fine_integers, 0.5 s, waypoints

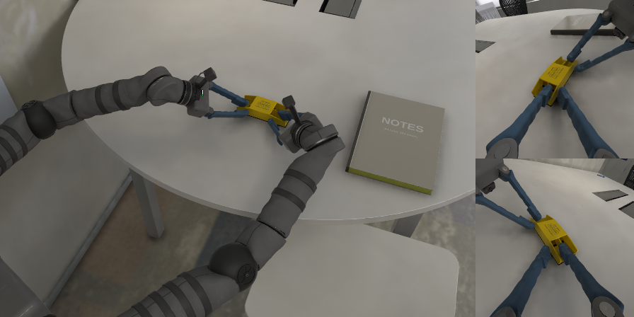R 822 -109 26, 40 76 -51, 90 -22 38, 19. L 794 -5 25, 70 -49 -52, -69 -64 -33, 13. Camera 74 -605 944, 48 41 -77, 65 -76 0
82185,-10917,2559,-17910,-17378,-13495,1919,79394,-474,2535,23190,-12781,14865,1327

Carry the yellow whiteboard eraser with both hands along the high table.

82177,-10907,2585,-17908,-17369,-13488,19,79386,-458,2532,23160,-12826,14847,42
